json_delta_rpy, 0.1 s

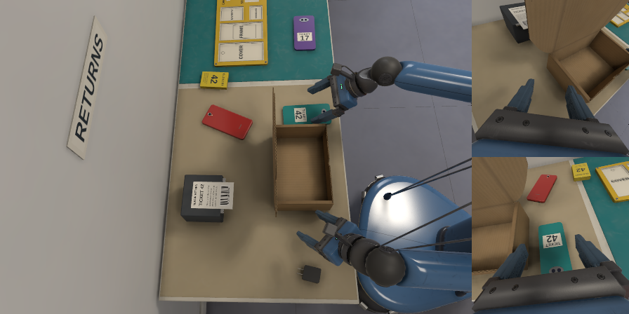R 532 -187 67, 71 20 -67, 27 -96 0, 94. L 478 184 103, 65 -36 -67, -49 -87 0, 63. Base. Camera 540 400 1038, 17 -35 -92, -96 -25 -8

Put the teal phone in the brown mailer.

{"right": {"position": {"x": 4.5, "y": 1.2, "z": -8.2}}}
